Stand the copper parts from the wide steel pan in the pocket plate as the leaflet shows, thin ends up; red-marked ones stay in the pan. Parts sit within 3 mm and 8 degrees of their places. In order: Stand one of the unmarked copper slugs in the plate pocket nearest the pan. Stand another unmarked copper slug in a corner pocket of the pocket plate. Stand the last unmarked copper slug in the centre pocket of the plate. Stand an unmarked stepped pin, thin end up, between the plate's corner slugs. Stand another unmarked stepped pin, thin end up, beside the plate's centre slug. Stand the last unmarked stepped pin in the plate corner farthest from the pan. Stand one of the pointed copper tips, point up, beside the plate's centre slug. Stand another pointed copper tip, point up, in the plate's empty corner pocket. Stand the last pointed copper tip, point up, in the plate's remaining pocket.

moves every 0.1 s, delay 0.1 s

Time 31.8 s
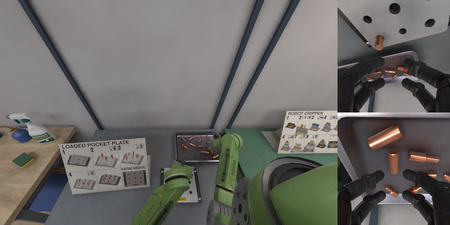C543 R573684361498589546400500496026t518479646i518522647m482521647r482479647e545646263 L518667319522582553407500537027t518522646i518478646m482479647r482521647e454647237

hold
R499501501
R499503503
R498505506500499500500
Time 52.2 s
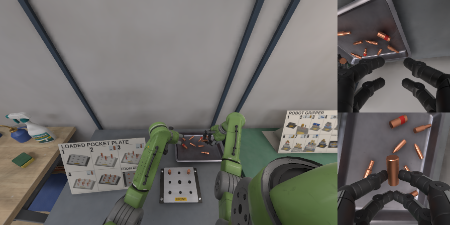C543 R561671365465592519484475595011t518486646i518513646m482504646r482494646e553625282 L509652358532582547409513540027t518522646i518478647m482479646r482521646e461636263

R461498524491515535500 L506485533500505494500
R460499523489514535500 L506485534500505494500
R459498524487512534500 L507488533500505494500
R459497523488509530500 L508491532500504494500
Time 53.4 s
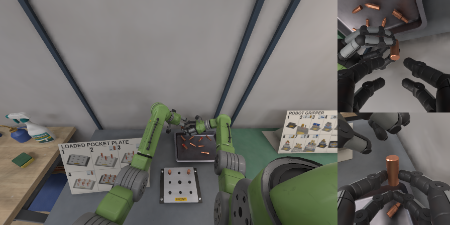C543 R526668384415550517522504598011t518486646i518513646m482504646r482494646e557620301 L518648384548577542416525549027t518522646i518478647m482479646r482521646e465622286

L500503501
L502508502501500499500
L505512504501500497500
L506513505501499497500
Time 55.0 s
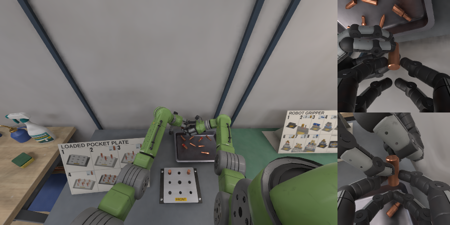C543 R526668383415550517522504598011t518486646i518513646m482504646r482494646e557620300 L522656388550575544417527548017t518517647i518483647m482491647r482509647e466621288

Lt500495498i500507498m500506497r500494497
Lt500487495i500518493m500516491r500484491
Lt500481491i500527487m500525484r500475484
Lt500481491i500528486m500525484r500475484
Rt500515493i499480491m500480488r500520489 Lt500481491m500525485r500474485
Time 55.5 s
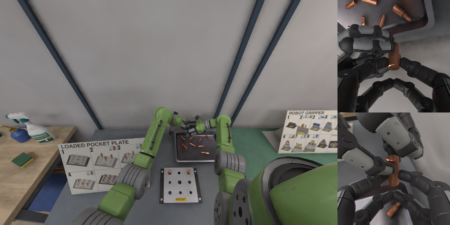C543 R526668384415550517522504598011t518486646i518513646m482504646r482494646e557620300 L522656388550575544417527548012t518514646i518486646m482495645r482505645e466622288

Rt500505498i500493498m500493497r500507497 Lt500481491i500528486r500475485
R500498498t500499500i500501500m500501500r500499500 Lt500486495i500520491m500518491r500482491
Rt500499500m500501500r500499500 Lt500492497i500512495m500510495r500489495
Rt500498500i500501500m500501500r500499500
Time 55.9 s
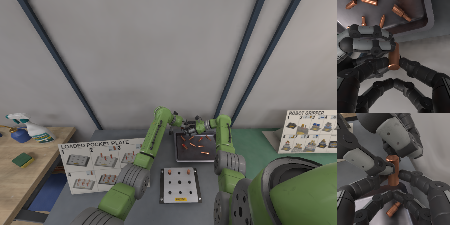C543 R526668383415550517522504598013t518485646i518515646m482505646r482493646e557620300 L522656388550575544417527548012t518514646i518486646m482495645r482505645e466622288

Rt500498500i500501500m500502500r500498500 Lm500511495
R500498499t500494500i500505500m500507500r500493500 L499499499i500513495
R505496498t500493500i500508500m500514500r500488500 L494498500
R512493495t500496500m500513500r500489500e505500501 L487497498
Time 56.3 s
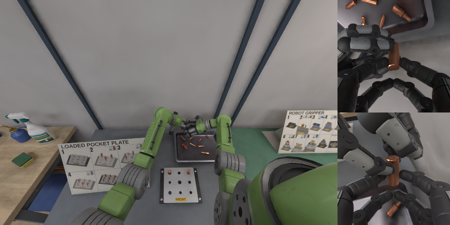C543 R526667384415550517522504598019t518481646i518517646m482508646r482490646e557620300 L522656388550575543417527548013t518514646i518485646m482494646r482505645e466621288

R524493488500500497500t500499500i500503500r500492500e508500496 L481498488
R534495480499499492500t500503500i500497500m500502500r500498500 L479499474500500501500e489521480
R537500473497499482500i500496499m500495499r500504499 L485500459501499503500t500490496i500514494m500513494r500488494e492529469
R535506469495499473500t500508497i500487496m500486496r500514496 L494503448501498504500t500488495i500517492m500516492r500485492e495530461
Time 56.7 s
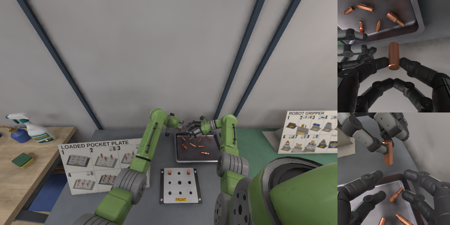C543 R536666379417554517522503598028t518478646i518522646m482520646r482479646e559620297 L515656383549575544416527548013t518514646i518485646m482494646r482505645e463626283

R533508469495498468500t500501500i500499500m500499500r500501500 L500503444501497505500t500486494i500520491m500518490r500482490
R531510469494498466500t500507498i500491498m500493498r500508498 L501505444501497506500t500484493i500523489m500521488r500479488
R530512470494498465500t500497502i500505503m500508503r500493503 L502506444501497506500t500482492i500525488m500523487r500477487
R529512470494498466500i500504502m500506502 L503505445501498506500t500480491i500528486m500526485r500475485
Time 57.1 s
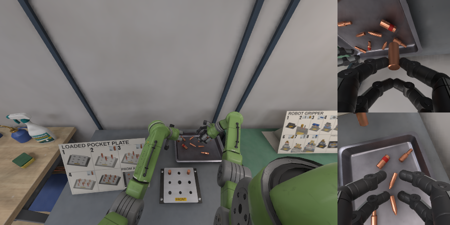C543 R551671368446583511521501598016t518483645i518515645m482513645r482486645e556620289 L513658363542578547413520545012t518514646i518486646m482495645r482505645e461638266

R527514471494498467500r500493502 L503505445501498507500
R525515473494499470500 L502504445501497507500
R519519479495499477500r500499500 L502505444501497507500t500481491
R513521485497499486500 L503506443501497506500
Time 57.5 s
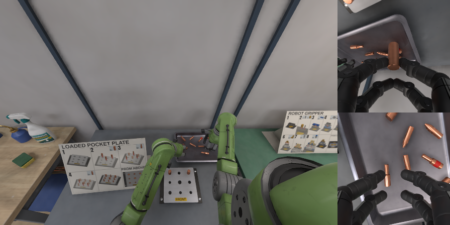C543 R563677356487599503520500598022t518480647i518519647m482519647r482481647e550623281 L514660341533580550410510542012t518513646i518486646m482495645r482505645e458644249

R506519492 L503508445501497506500
R502514496 L502512448500498506500
R500507499500500499500 L501519458500499504500
L501525469500499502500
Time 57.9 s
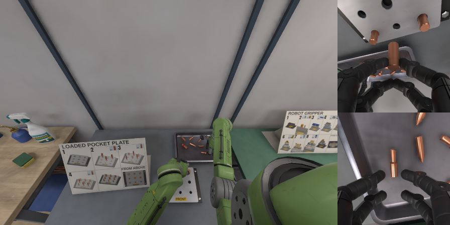C543 R567685353499600500519501598022t518480647i518519647m482519647r482480647e548627278 L515664319524581553408502539012t519513646i518486646m482495645r482505645e452646235

L500527483
L500523493
L499517498
L500510498
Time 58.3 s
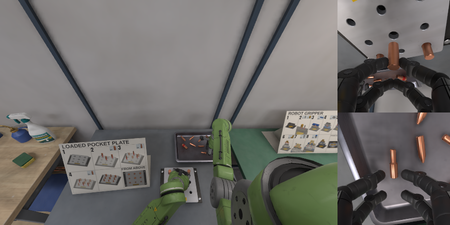C543 R567685353499600500519501598022t518480647i518519647m482519647r482480647e548628278 L515674311522582553407500538012t519513646i518486646m482495645r482505645e447648229

L499505498
hold
hold
hold
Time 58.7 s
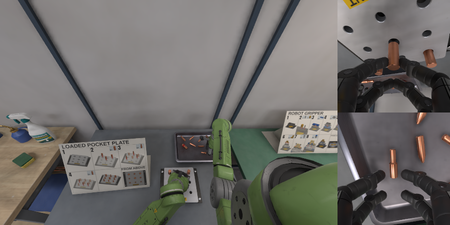C543 R567685353499600500519500598022t518480647i518519647m482519647r482480647e548628278 L515677311522582553407500538012t519513646i518486646m482495645r482505645e446648228

R501502499 L500500499500500501500
R502505499500499499500 L501501500500500503500
R503507498 L501502500
R502508498501498499500 L500502499
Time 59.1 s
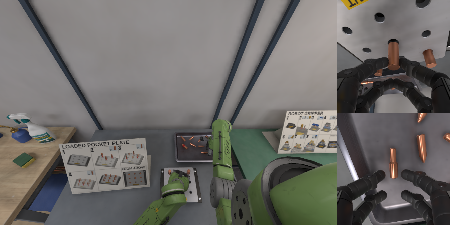C543 R568687353500600499518501598022t518480647i518519647m482519647r482480647e548628278 L515678311520582553407498538012t519513646i518486646m482495645r482505645e447648229

R501509499501499500500 L499503498
R500509498 L499503498
R500508499 L499504498
R500507499t500503500i500497500m500497500r500503500 L499505499
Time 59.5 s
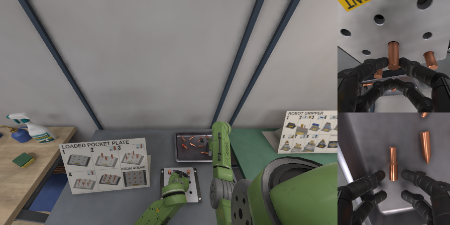C543 R569691352500600500517500599022t518480647i518519647m482519647r482480647e548630278 L515679311520582553407498538012t519513646i518486646m482495645r482505645e446648229

R499504499t500506500i500495500m500495500r500506500 L500505499
R499503498i500495500m500495500 L500504499
Rt500506500i500495500m500495500r500505500 L500503498
Rt500505500i500495500m500495500r500505500 L499502499
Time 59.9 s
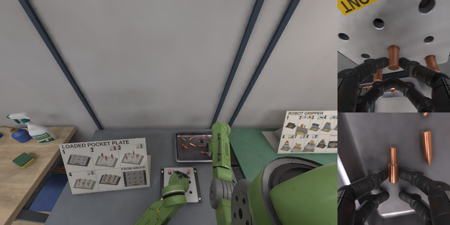C543 R569692353500600500517500599013t518485647i518515647m482515647r482485647e548630278 L515682311520582553407498538012t519513646i518486646m482495645r482505645e446648229

Rt500501500i500499500m500495500r500505500
Rm500495500r500505500
Rm500495500r500505500 L500500499
Rm500495500r500505500
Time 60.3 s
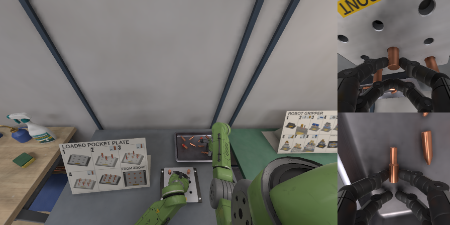C543 R569692353500600500517500599012t518486647i518514647m482509647r482491647e548630278 L515682311520582553407498538012t519513646i518486646m482495645r482505645e446648229

Rt500505498i500493498m500495498r500505498
Rt500513494i500481492m500485492r500514492
Rt500520490i500472485m500475484r500525484
Rt500521490i500471484m500474484r500526484
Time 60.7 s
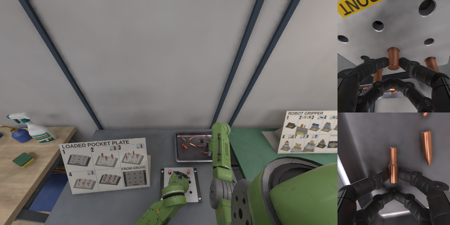C543 R569692353500600501517499599009t518488646i518513646m482505646r482494646e548630278 L515682311520582553407498538012t519513646i518486646m482495645r482505645e446648229

R499501498r500525485 Lt500486493i500522490m500520489r500480489
R499497498 Lt500495498i500508497m500507497r500493497
R500492498t500519491 L500500499t500501500i500499500m500499500r500501500
R500483499 Lt500501500m500499500r500501500
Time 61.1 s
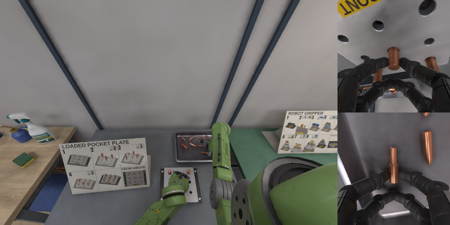C543 R569692352500600500517500599008t518489646i518513646m482505645r482495645e548630278 L515682311520582553407498538013t519514646i518485646m482494646r482506646e446648229

R499474500501500502500 Lt500501500i500498500m500499500r500501500
R496465502504501510500e505491501 L499500499t500502500i500498500m500498500r500502500
R491462506507503520500 Lt500505500i500495500m500493500r500507500
R483468514509504528500 Lt500508500i500493500m500487500r500512500
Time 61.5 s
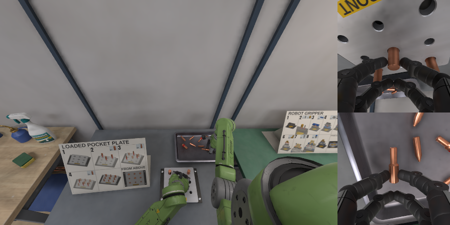C543 R567681353491600504518497598008t518488646i518513646m482505645r482495645e549627278 L515682311520582553407498538018t519517647i518482646m482492646r482508646e446648229

R474478521510505534500 L500498499t500504500i500495500r500512501
R468488526511505537500 L500494499i500498500m500492501
R464494529511505538500 L500487500i500501500
R462498530510504539500 L499476503
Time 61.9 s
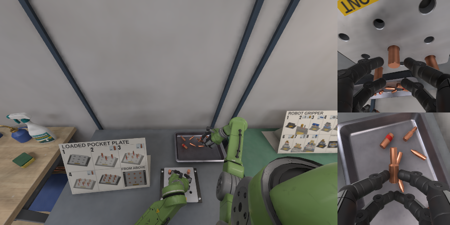C543 R555673363448583519527494596008t518489646i518513646m482505645r482495645e554624281 L515681311520582553407498538029t519522647i518477646m482480646r482520647e446648229

R461498530510504539500 L499467509t500497500i500502500m500503500r500497500
R460498530510504537500 L499465522499500498500t500496500i500504500
R459497528509503534500 L499467536499500497500t500497499i500504499m500505498r500495498
R462496524506502524500 L498471546499499495500t500491497i500514496m500514495r500486495
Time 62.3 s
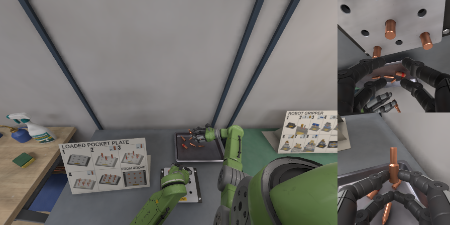C543 R538671376415543531533498594008t518489646i518513646m482505645r482495645e558627288 L515668318521582552407500538023t519519646i518480646m482482647r482518647e450647233

R468496519503502514500 L498475548499499494500t500499500i500501500m500501500r500499500
R475496512 L497478549498499494500t500494499i500508498m500507498r500493498
R483496505501501502500 L497478548498499493500t500503502i500495502m500493503r500507503
R491497501 L497478548498499493500t500503501
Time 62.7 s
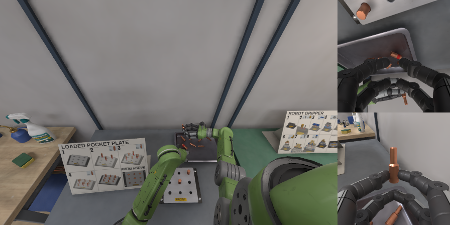C543 R526669383410527534535500594008t518489646i518513646m482505645r482495645e557628293 L515659338527582550407508537010t519513645i518487645m482489644r482511644e459643246

L498478548499499493500r500506502
L499478549499499494500
L498479549498499494500
L498479550498500494500
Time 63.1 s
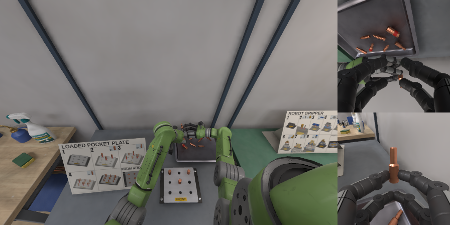C543 R525669384410526534535500594008t518489646i518513646m482505645r482495645e556628293 L515650359534581548408518535019t519517646i518483646m482483647r482517647e464635264

L499481549498500494500
L502488545499499495500
L504497538500499497500
L506505524
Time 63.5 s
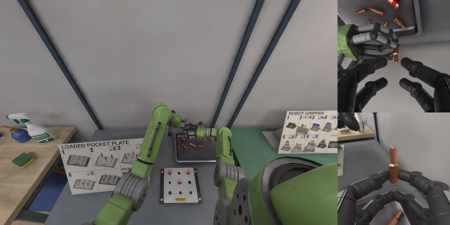C543 R525669383410526534535500594008t518489646i518513646m482505645r482495645e556628293 L515644378540580545410526534019t519517646i518483646m482483647r482517647e466624281

L506508512
L504507503
hold
hold
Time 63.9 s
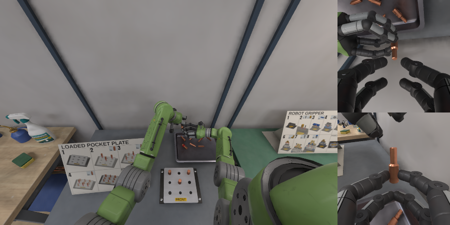C543 R525669383410526534535500594008t518489646i518513646m482505645r482495645e556628293 L517647384540580546410526534019t519517646i518483646m482483647r482517647e467621286

hold
L501504501500500499500
L503509503
L505513506500500499500
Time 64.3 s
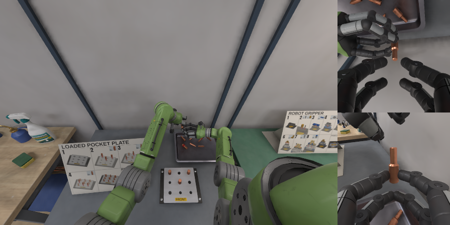C543 R525669383410526534535500594008t518489646i518513646m482505645r482495645e556628293 L518648384540579546410526534019t519517646i518483646m482483647r482517647e467621286

L506514507500500499500
L505513506
R499499498 L504509504500500499500t500498500i500502500m500503500r500497500
L503506502t500495500i500504500m500505500r500495500
